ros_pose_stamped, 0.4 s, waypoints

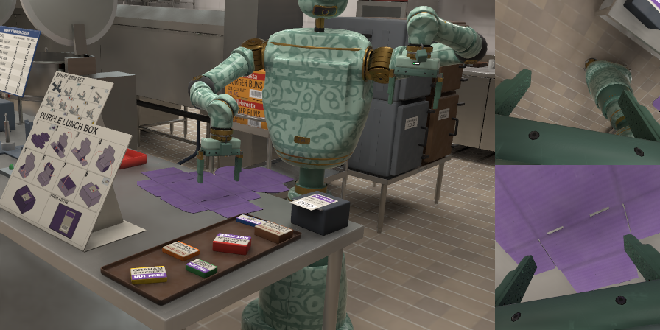R 564 -116 973, 7 0 -100, -79 62 -5, 110. L 424 404 1243, 0 0 -100, 0 -100 0, 110. Base. Camera 2042 631 1498, -88 -39 -28, -42 91 4
right_pose: {position: {x: 0.5637, y: -0.1163, z: 0.9733}, orientation: {x: -0.438, y: 0.898, z: -0.015, w: 0.031}}
right_gripper: {position: 0.1100}
left_pose: {position: {x: 0.4242, y: 0.4043, z: 1.2428}, orientation: {x: 1.000, y: 0.000, z: -0.002, w: 0.000}}
left_gripper: {position: 0.1100}
base: {forward: 0.0000, left: 0.0000, turn_left: 0.000}

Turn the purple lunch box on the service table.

right_pose: {position: {x: 0.5584, y: -0.1287, z: 0.9690}, orientation: {x: -0.420, y: 0.907, z: 0.002, w: 0.003}}
left_pose: {position: {x: 0.4228, y: 0.4039, z: 1.2421}, orientation: {x: 1.000, y: 0.000, z: 0.000, w: 0.000}}
base: {forward: 0.0002, left: 0.0000, turn_left: 0.001}
